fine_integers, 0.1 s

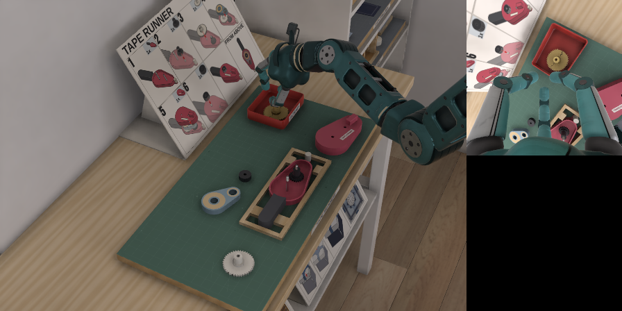R 660 -106 134, 46 -9 -88, -87 -25 -43, 24, tips 0 -21 153, 17 10 152, -17 10 153. Camera -172 821 1098, 53 -50 -68, -71 -70 -3
66012,-10644,13377,-22326,17644,-6296,2375,0,-2084,15286,1716,991,15221,-1721,993,15267

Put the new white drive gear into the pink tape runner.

63405,-6278,13653,-22371,15901,-7576,2384,0,-2083,15293,1729,1040,15254,-1742,1048,15284
